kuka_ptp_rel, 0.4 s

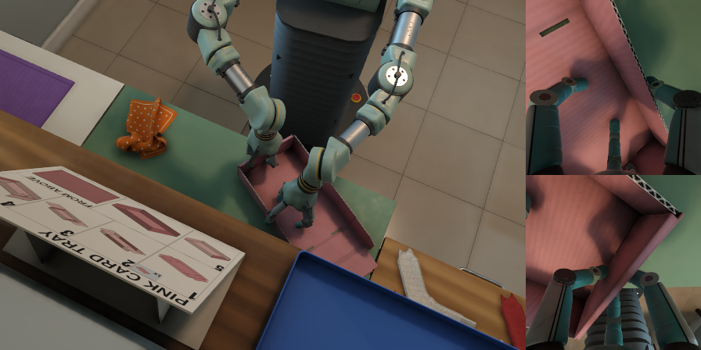R joints 94 13 -106 71 -109 93 -21, 580 -65 24, 0 0 -100, -65 -76 0, 3, tips 0 -16 143, 5 4 143, -5 4 143. L joints 84 3 -85 33 -114 76 -33, 735 38 27, 31 -26 -92, 70 -59 40, 87, tips 0 56 147, 44 -23 146, -44 -22 146. Torso joints 252. Base. Camera 1122 55 1191, -38 -8 -92, -28 96 3

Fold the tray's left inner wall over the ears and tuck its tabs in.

R: PTP_REL {A1 0.74, A2 0.16, A3 0.10, A4 0.49, A5 0.20, A6 0.52, A7 0.02}
R: GRIP(12.1)
R: SET_thumb({thumb_x 0.0, thumb_y -10.7, thumb_z 2.3})
R: SET_index({index_x 11.8, index_y 6.6, index_z 4.8})
R: SET_middle({middle_x -11.7, middle_y 6.6, middle_z 4.8})
L: PTP_REL {A1 0.04, A2 0.36, A3 -0.08, A4 0.89, A5 -0.20, A6 0.00, A7 0.60}
L: GRIP(87.1)
